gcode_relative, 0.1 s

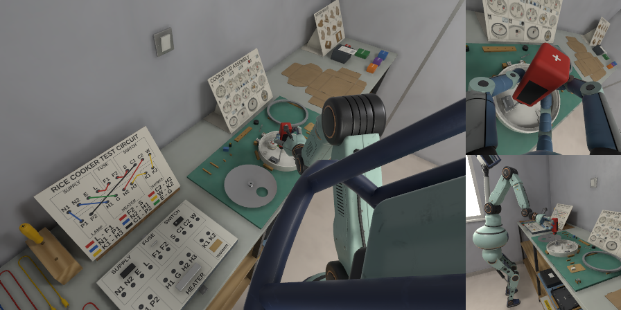R 403 -460 200, 64 -67 -37, -72 -70 3, 36, tips 0 -38 147, 14 14 143, -15 13 143. Base. Camera 106 337 967, 39 -54 -74, -79 -62 4

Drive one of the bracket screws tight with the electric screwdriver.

G91 G1 X1.0 Y0.2 Z0.0 A0.0 B0.0 C0.0 S21.1
